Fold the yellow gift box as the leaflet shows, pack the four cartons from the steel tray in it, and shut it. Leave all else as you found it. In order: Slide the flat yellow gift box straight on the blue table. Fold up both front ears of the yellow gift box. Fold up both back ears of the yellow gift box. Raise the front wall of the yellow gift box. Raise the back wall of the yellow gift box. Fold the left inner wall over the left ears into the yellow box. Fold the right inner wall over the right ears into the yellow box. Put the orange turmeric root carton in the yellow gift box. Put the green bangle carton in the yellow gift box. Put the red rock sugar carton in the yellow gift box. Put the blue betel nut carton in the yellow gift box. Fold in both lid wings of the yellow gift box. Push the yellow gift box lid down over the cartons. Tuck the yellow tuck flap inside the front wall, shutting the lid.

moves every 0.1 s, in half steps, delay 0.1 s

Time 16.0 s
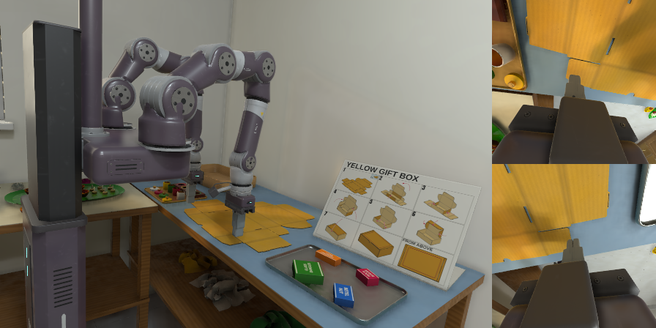C511 R502604483501600499557499418000e509480488 L450604557500600500557500418000e442480552

R496518509e505522505 L504518489e497520484
R497494496e504498499 L498502498500500500510
Re509502492 L494502499500500500505
hold
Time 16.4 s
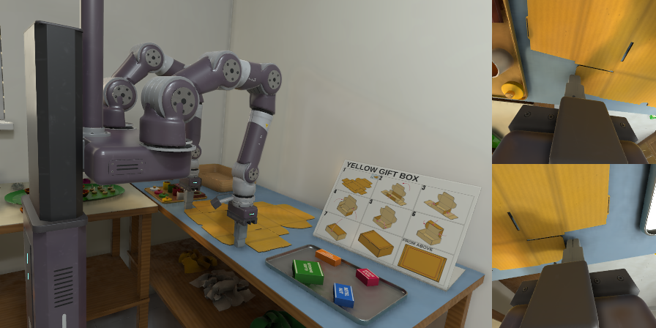C511 R503608482500600499557499418000e509482489 L449608559499600499557500418007e442482553

hold
R500500500
L500498500
L498492502
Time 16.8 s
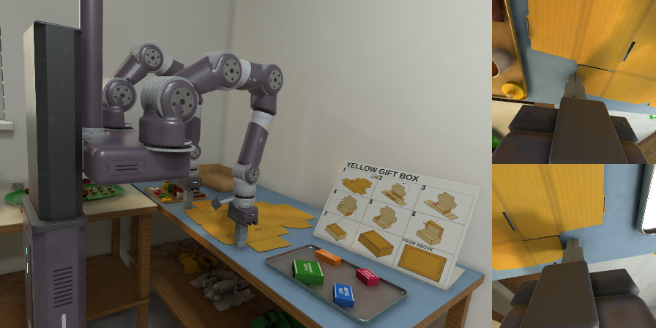C511 R504608481500600499557499418000e510482488 L449608559499600500557500418000e442482553

L496486509
R496500503500502500500 L495494517500502500500
R493500507502506502500 L499506525502504498500
R492504512e499502504 L501516514e496518509
